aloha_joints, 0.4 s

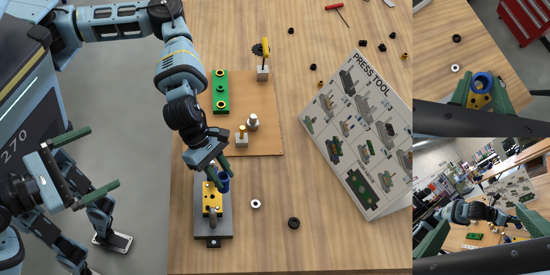R joints 61 31 -16 137 -114 68 37, 410 -86 454, 56 83 -9, 77 -55 -33, 110. L joints 106 31 -99 96 63 -58 -125, 598 95 198, 58 -20 -79, -33 -94 0, 31. Torso joints 502. Base. Camera 771 -382 1102, -24 52 -82, 93 38 -3
[1.858, 0.541, -1.730, 1.671, 1.099, -1.020, -2.173, 0.28, 1.069, 0.537, -0.271, 2.384, -1.995, 1.192, 0.637, 1.00, 0.502, 0.000, 0.000, 0.000]

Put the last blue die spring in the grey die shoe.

[1.857, 0.407, -1.741, 1.629, 1.078, -1.034, -2.096, 0.00, 1.072, 0.536, -0.273, 2.384, -1.997, 1.193, 0.639, 1.00, 0.502, 0.000, 0.000, 0.000]
